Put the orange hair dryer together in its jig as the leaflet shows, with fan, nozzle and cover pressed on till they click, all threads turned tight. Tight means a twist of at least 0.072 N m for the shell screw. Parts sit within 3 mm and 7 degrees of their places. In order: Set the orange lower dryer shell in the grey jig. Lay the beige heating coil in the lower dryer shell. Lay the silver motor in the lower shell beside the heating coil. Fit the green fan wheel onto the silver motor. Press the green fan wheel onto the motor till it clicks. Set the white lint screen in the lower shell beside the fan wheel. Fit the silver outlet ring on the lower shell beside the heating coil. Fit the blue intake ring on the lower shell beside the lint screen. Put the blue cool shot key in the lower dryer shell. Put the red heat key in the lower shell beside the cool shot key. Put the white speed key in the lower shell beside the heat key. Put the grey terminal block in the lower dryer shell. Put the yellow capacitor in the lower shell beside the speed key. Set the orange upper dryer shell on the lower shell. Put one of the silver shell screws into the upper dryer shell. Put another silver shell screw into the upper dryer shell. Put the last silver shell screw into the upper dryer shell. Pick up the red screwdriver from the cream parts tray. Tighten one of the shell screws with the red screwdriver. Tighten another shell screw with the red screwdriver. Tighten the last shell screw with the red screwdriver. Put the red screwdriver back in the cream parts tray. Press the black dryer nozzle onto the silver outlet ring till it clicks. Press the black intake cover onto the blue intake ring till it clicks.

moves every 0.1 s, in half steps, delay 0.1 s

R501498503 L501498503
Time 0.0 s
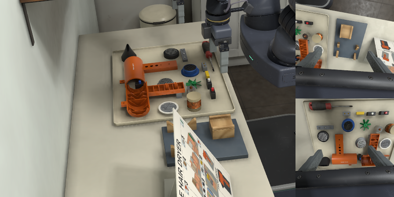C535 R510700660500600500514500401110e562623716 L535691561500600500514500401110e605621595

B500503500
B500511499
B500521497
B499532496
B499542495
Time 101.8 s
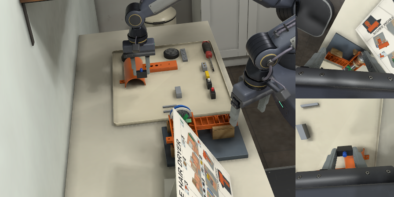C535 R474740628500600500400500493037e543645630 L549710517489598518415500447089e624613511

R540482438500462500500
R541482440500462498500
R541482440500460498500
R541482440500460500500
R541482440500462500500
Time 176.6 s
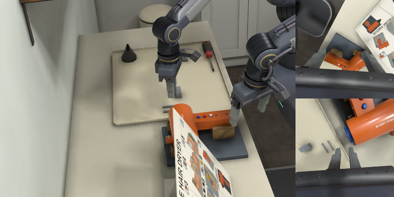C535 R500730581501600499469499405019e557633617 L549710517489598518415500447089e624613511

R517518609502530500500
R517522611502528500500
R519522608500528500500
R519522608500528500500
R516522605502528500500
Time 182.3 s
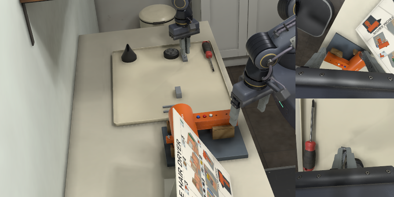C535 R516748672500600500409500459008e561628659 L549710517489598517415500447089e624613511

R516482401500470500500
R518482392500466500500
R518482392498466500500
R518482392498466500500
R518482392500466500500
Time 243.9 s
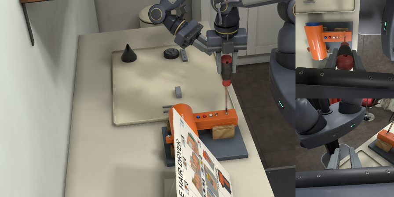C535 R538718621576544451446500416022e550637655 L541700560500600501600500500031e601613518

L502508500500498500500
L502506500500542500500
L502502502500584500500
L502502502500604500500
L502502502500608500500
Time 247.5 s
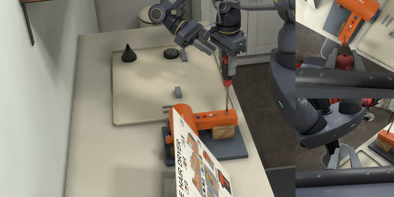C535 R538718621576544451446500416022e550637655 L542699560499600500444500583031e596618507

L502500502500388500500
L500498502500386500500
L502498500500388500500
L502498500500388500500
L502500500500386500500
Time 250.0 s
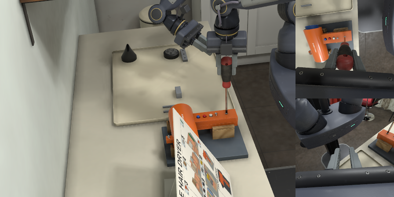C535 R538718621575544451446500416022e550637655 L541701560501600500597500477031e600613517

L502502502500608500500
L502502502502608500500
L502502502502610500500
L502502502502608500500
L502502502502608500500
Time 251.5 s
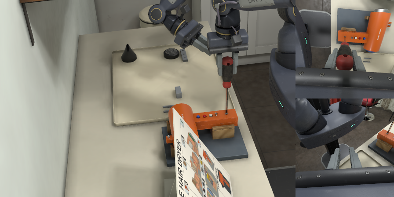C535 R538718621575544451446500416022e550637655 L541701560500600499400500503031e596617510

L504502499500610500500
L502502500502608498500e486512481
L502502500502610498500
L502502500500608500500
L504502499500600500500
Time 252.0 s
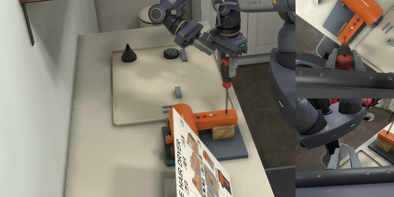C535 R538718621575544451446500416022e550637655 L542701560499600500448500585031e594619506

L502502500502566500500
L502502500502524500500
hold
hold
L502494500
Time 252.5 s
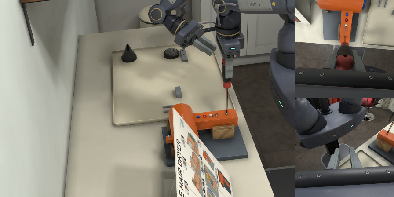C535 R538718621575544451446500416022e550637655 L542701560499600500493500600031e593620505

L502486500500494500500
L502486502500454500500
L502494502500412500500
L502498502500392500500
L502498502500388500500
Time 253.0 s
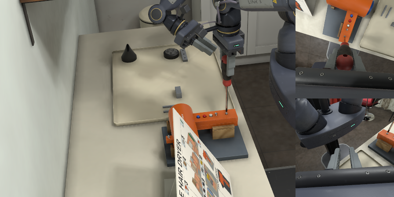C535 R538718621576544451446500416022e550637655 L542700560499600500461500592031e595619506

L502498502500386500500
L502498502500386500500
L502498500500386500500
L502498500500386500500
L502500502500386500500
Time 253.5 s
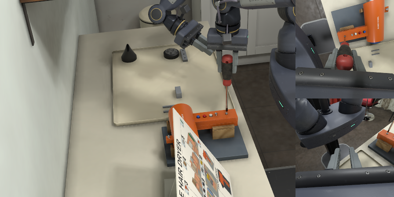C535 R538718621576544451446500416022e550637655 L542700560500600499401500514031e597616510

L502500502500386500500
L500498500500390500500
L500498500500386500500
L500498500500386500500e499500504
L502498500500386500500
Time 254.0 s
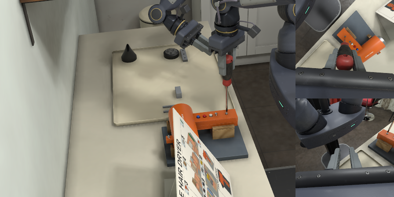C535 R538718621576544451446500416022e550637655 L541700560501600499438500422031e598615513

L502498500500388500500
L502498500500388500500
L500500500500386500500
L500500498500388500500
L502498498500388500500
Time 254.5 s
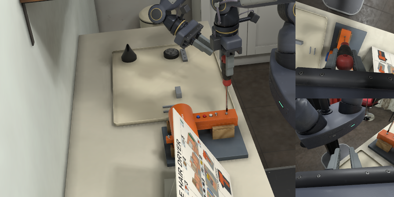C535 R538718621575544451446500416022e550637655 L541700560501600500537500407031e599614515

L504498499500386500500
L504498499498388500500
L502498500498394500500
L502502500500418502500
L502504500500448502500
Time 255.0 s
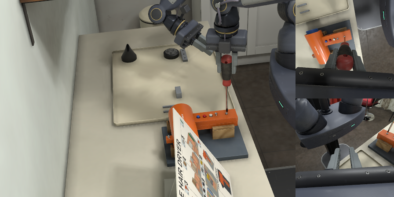C535 R538718621576544451446500416022e550637655 L541700560501600500598499482031e601613517

L502506500500476500500
L502508500500492500500
hold
L502502500
hold
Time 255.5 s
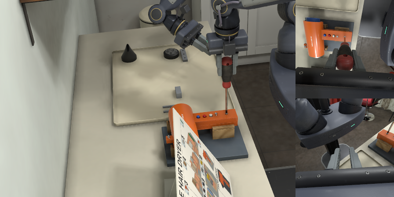C535 R538718621575544451446500416022e550637655 L541701560500600500600500507031e601613518

hold
L502502500500544500500
L502502502500586500500
L502502502500604500500
L502502502502608500500
L502502500502610500500
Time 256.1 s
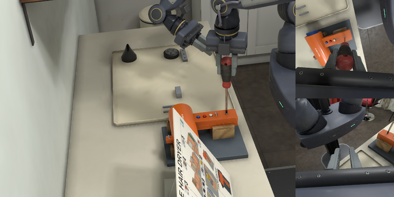C535 R538718621575544451446500416022e550637655 L541701560500600500591500460031e600613517

L502502502502608500500
L502502502500608500500e487508486
L502502502500610500500
L502500502502610500500
L502500502502608500500
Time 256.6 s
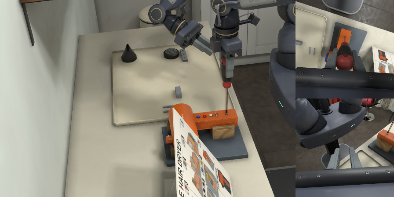C535 R538718621575544451446500416022e550637655 L541701560501600499516499401031e598615514

L504500501500610500500
L504500501500606500500
L504500501502604500500
L504500501502608500500
L504500501502608500500
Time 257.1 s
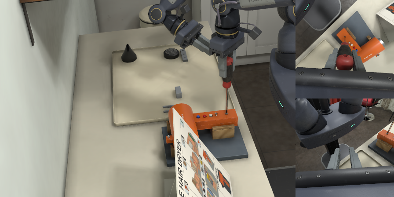C535 R538718621575544451446500416022e550637655 L542701560500600499427499432031e597616512

L502500500502602498500
L502500500502578498500
L502498500500462502500
L504498501
hold
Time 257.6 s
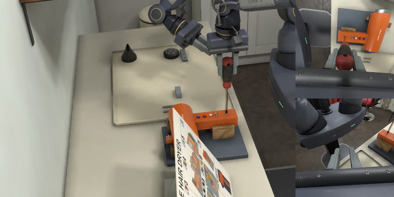C535 R538718621576544451446500416022e550637655 L542701560499600499402499478031e597616511

hold
hold
L502498500500502500500
L502498500500504500500
hold
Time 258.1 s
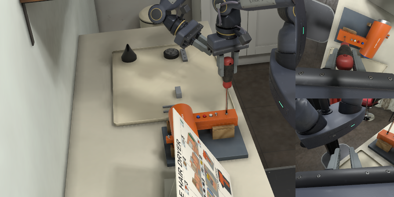C535 R538718621575544451446500416022e550637655 L542701560499600499405499468031e597616511

L502498500500502500500
hold
hold
L502490500
L502482500
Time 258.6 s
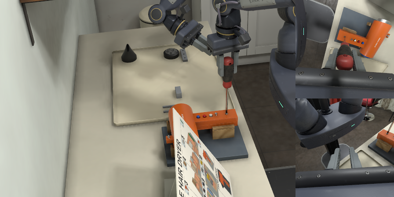C535 R538718621576544451446500416022e550637655 L542701560499600499405499469031e597616511

L500478500500498500500
L498482500500496500500
L494490499500490500500
L488496500500484500500
L482498500500476500500
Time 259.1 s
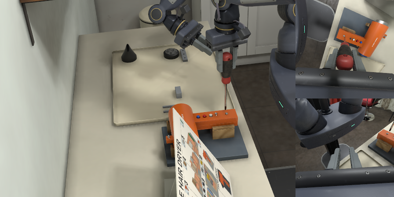C535 R538718621575544451446500416022e550637655 L540697560499600499407499464031e598616511

L475500499502468500500
L475500497502468500500
L479498498500474500500
L485500499500482500500
L492502500500480500500
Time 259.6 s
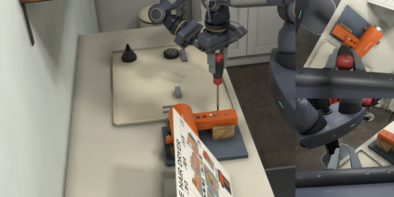C535 R538718621575544451446500416022e550637655 L534697560500600499419500442031e593617512

L496500499500452500500
L500498500500418500500
L502498500500402502500
L502498500500398502500
L502498500500400500500
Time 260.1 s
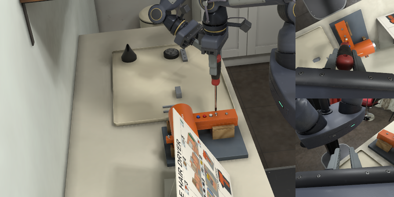C535 R538718621576544451446500416022e550637655 L533698560500600500467500405031e593616514

L500498500500398500500
L500498500500398500500
L502498500500398500500
L502500500500396500500
L502500500500398500500
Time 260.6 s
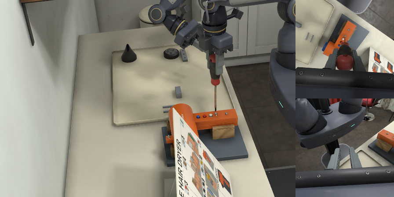C535 R538718621576544451446500416022e550637655 L533698559500600500557500418031e594615518

L502498498500398502500
L504498497500398502500e505498503
L504498499500398500500
L502498500500398500500
L502498500500398500500
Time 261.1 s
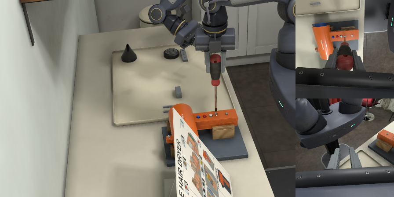C535 R538718621576544451446500416022e550637655 L533698559500600500600500499031e596614519

L504498497500406502500
L504498497500440502500
L502498500500478500500
hold
hold
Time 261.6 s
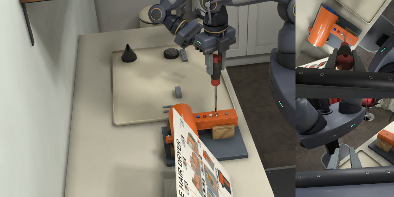C535 R538718621575544451446500416022e550637655 L533698559500600500586500552031e597613521

L504504499
L506512499
L504514497
L502510498500506500500
L502506500500544500500
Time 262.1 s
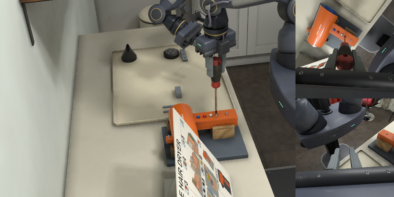C535 R538718621575544451446500416022e550637655 L533700559500600501586500551031e596613521

L502504500500584500500
L502504500500604500500
L502504500500606500500
L502504500500610500500
L502504502500608500500
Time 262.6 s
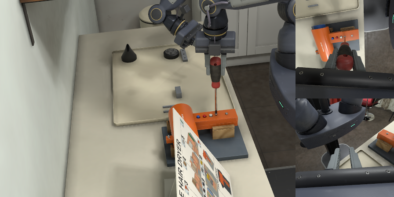C535 R538718621575544451446500416022e550637655 L533700559500600501597500474031e595614519

L502504502500610500500
L502504502500612500500
L502504502500608500500e487510484
L502504502500610500500
L504502501502608500500
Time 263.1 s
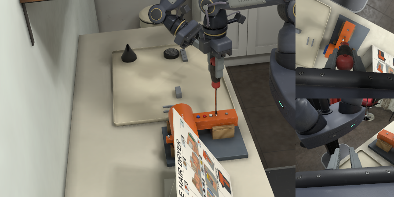C535 R538718621575544451446500416022e550637655 L533700559501600500531500405031e593615517

L504502501500610500500
L504502501500608500500
L504502501500608498500
L504502499502608498500
L504502499502608498500
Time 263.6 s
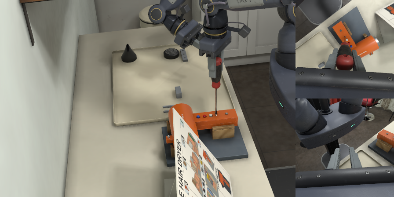C535 R538718621575544451446500416022e550637655 L533700560500600499436499423031e591617514

L506502499500608500500
L506502501500610500500
L504502499500608498500e486512481
L504502499500610498500
L504502497500608498500
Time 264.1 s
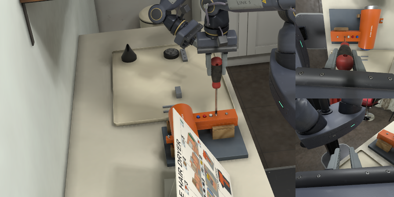C535 R538718621575544451446500416022e550637655 L534700559499600499401499511031e590619510

L504502497500610498500
L504502497500608498500
L504502497500608498500
L504502497500610498500
L504502497500604498500e481522477
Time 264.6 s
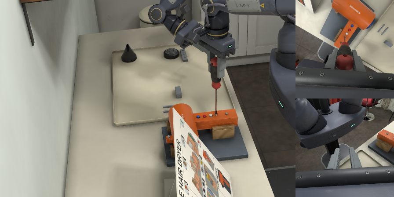C535 R538718621575544451446500416022e550637655 L533701559499600500455500589031e588622505

L504502497500564498500
L504502499500526498500
L504502499
hold
L504500499
L504494499
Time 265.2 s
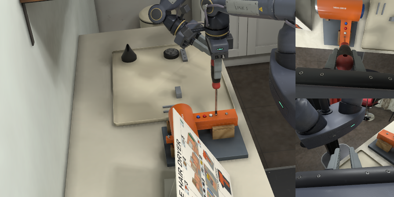C535 R538718621575544451446500416022e550637655 L533701559499600500493500600031e586624502

L504488499500492498500
L504488499500452498500
L502492502500412500500
L502496502498390500500
L502498502500388500500
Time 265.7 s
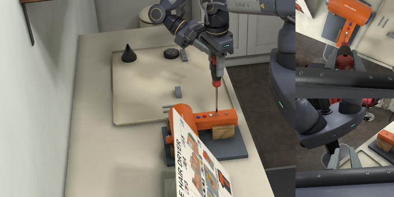C535 R538718621576544451446500416022e550637655 L534699559500600500453500588031e588623504

L502498502500386500500
L502498502500388500500
L502498502498386500500
L500498502500388500500
L500498502500386500500
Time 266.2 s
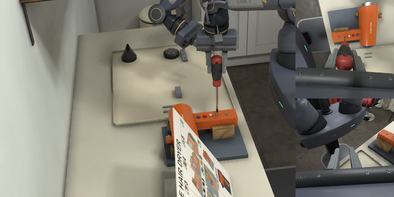C535 R538718621576544451446500416022e550637655 L534699559500600499400500503031e590619510

L500500500500388500500
L500500500500388500500
L500498500500386500500e502496508
L500498500498388500500
L502498500500388500500
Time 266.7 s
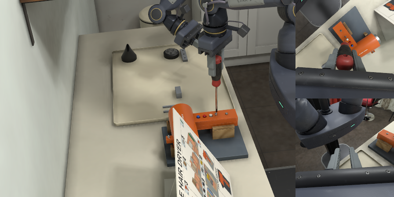C535 R538718621576544451446500416022e550637655 L533699559501600500447500415031e592617513

L502498500500388502500
L502498500500386500500
L500498500500388500500
L500498498500386500500
L502498498500386500500
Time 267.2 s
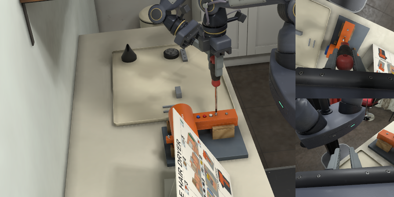C535 R538718621576544451446500416022e550637655 L533699559501600500546500411031e593615516

L504500497500388500500
L504500497500386500500
L502498500500392502500
L502500500500418502500
L502504500500446500500
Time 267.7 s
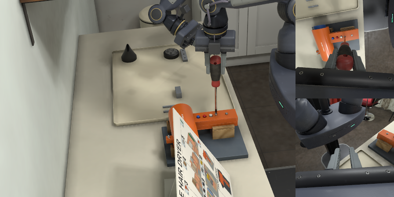C535 R538718621576544451446500416022e550637655 L533699559500600501600500490031e596614519

L502508500500474500500
L502508500500500500500
L502504500500544500500
L502502500500584500500
L502502502500604500500e487508484
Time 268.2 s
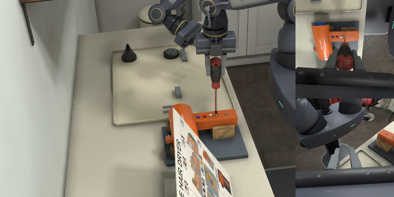C535 R538718621575544451446500416022e550637655 L533701559500600501599500486031e595614520

L502502502500608500500
L502502502500606500500
L502502502500610500500
L502502502500608500500
L502502502502608500500
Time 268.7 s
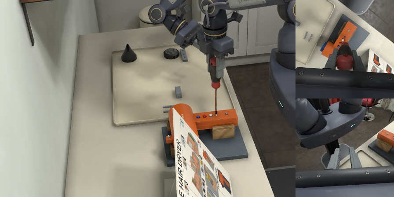C535 R538718621575544451446500416022e550637655 L533701559501600500545500410031e593615517

L504502501502610500500
L504502501500608500500
L504502501500608500500
L504502501502608500500
L504502499502606500500
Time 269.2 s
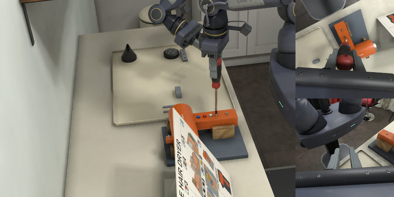C535 R538718621575544451446500416022e550637655 L533701559500600499450499413031e592617514

L504502501502608500500
L504502501500608498500e486512481
L504502501500608498500
L506502499502608498500
L505502497502608500500
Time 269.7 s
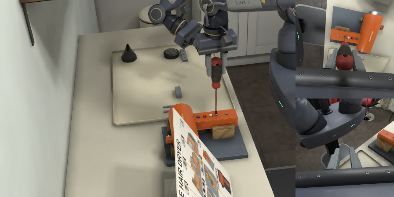C535 R538718621575544451446500416022e550637655 L533701559500600499400500494031e589619510

L505502497500608498500
L504502499500608498500
L504502497500610498500
L504502497500608498500
L504502497500610498500e481522475
